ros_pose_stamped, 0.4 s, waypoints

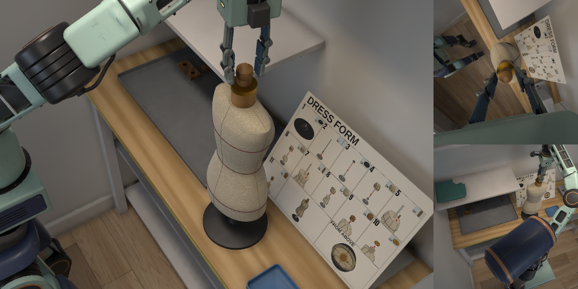R 496 -241 521, 0 0 -100, 97 -23 0, 48. Base. Camera 22 -837 1168, 38 54 -75, 83 -56 1
pose: {position: {x: 0.4956, y: -0.2413, z: 0.5209}, orientation: {x: -0.785, y: -0.620, z: -0.002, w: 0.000}}
gripper: {position: 0.0483}
base: {forward: 0.0000, left: 0.0000, turn_left: 0.000}

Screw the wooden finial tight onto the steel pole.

pose: {position: {x: 0.4957, y: -0.2416, z: 0.5203}, orientation: {x: -0.445, y: -0.895, z: -0.002, w: 0.001}}
base: {forward: 0.0000, left: -0.0002, turn_left: 0.000}
